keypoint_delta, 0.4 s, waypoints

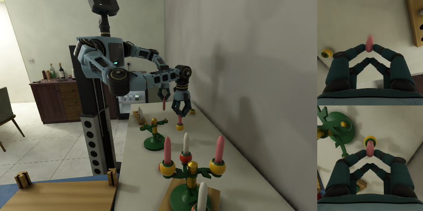R 116 335 767, 2 100 2, 94 -2 33, 11, tips 18 -14 131, 19 14 130, -19 5 130, -19 -6 130. L 36 376 1167, 0 100 -1, -98 0 19, 12, tips 19 12 130, 19 -16 130, -19 -5 131, -19 6 131. Base. Camera 532, -1 35 94, 100 2 0

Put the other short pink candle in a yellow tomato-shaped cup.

R443457427511499500487500500t500511496i501482492m500485492r500515492 L606502520519501490495500515t500491496i500515494m500516491r500484491 B500500500
